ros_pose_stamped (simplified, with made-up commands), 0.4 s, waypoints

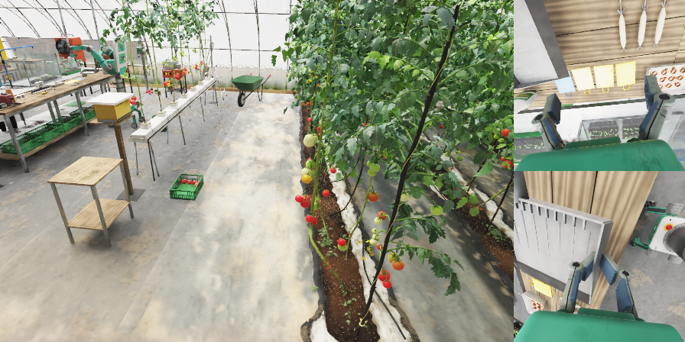R 374 -20 994, 33 -2 -94, -94 6 -33, 4. L 584 253 1174, 0 0 -100, 0 100 0, 116. Base. Camera -2630 5532 2020, 2 -88 -47, -100 -3 2
right_pose: {position: {x: 0.3742, y: -0.0200, z: 0.9943}, orientation: {x: -0.673, y: 0.720, z: -0.121, w: 0.115}}
right_gripper: {position: 0.0039}
left_pose: {position: {x: 0.5845, y: 0.2535, z: 1.1745}, orientation: {x: 0.000, y: -1.000, z: 0.000, w: 0.001}}
left_gripper: {position: 0.1160}
base: {forward: 0.0000, left: 0.0000, turn_left: 0.000}

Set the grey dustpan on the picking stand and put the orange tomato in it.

right_pose: {position: {x: 0.3743, y: -0.0217, z: 0.9948}, orientation: {x: -0.672, y: 0.719, z: -0.126, w: 0.122}}
right_gripper: {position: 0.0000}
left_pose: {position: {x: 0.5844, y: 0.2506, z: 1.1753}, orientation: {x: 0.000, y: -1.000, z: 0.000, w: 0.001}}
base: {forward: -0.0001, left: 0.0050, turn_left: 0.004}
